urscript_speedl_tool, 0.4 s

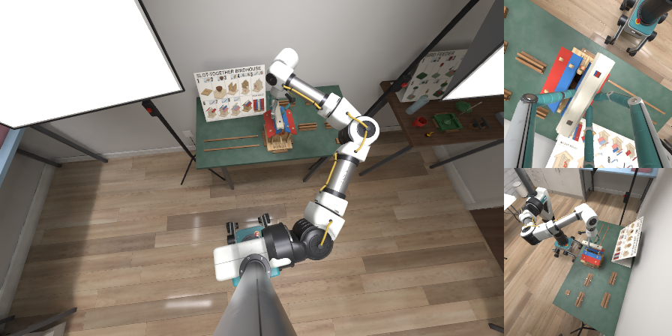R 122 752 597, 0 100 -1, -99 -1 -11, 31, tips 0 -34 199, 14 9 197, -12 10 197. Base. Camera 998, 0 93 36, 100 0 0

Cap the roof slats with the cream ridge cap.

speedl(in_tool([-0.020, -0.040, 0.043, 0.00, 0.00, 0.00]), a=5)
rq_move(232)
set_thumb([0.000, 0.000, 0.000])
set_index([0.000, 0.000, 0.000])
set_middle([0.000, 0.000, 0.000])
set_base([0.000, 0.000, 0.000])
